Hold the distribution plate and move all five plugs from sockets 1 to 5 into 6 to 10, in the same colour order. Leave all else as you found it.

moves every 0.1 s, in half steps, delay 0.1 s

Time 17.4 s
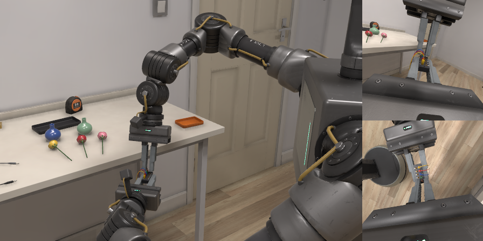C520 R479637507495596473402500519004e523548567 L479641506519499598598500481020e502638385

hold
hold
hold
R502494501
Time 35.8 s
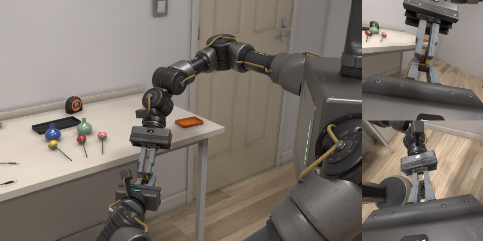C520 R477635498487570430402500519012e535566583 L479642506519500598598500481020e502637385

hold
hold
R500502500
hold
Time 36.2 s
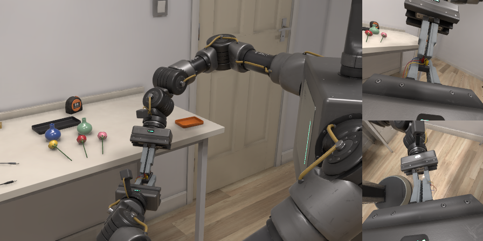C520 R477635498486571431402499519003e535566583 L479642506519500598598500481020e502637385

hold
hold
hold
R500494500
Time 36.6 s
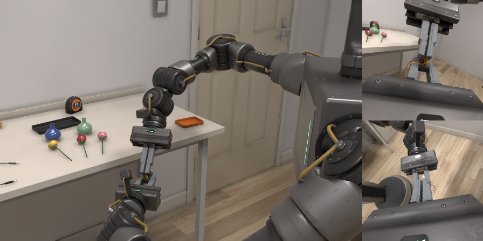C520 R477635498486571431402499519003e535566583 L479642506519500598598500481020e502637385

R502488501
R500482500
R500480500
R501482498498500499500
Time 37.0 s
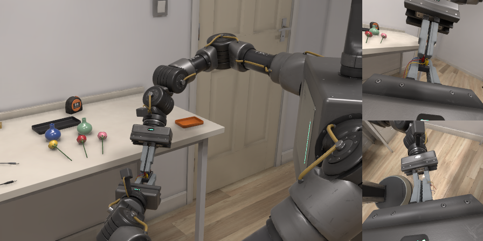C520 R477633498486571431402499519003e535565583 L479641506519499598598500481020e502637385

R503490499
R508498498
R511502498
R510506499
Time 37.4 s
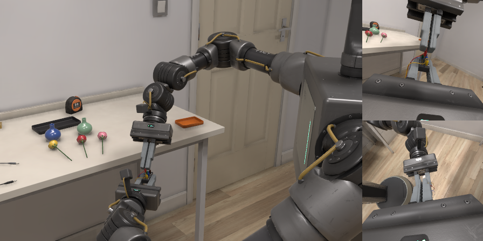C520 R478631498487571430402500519003e536564584 L479641506519500598598500481020e502637385

R506506499
R503506499
hold
hold
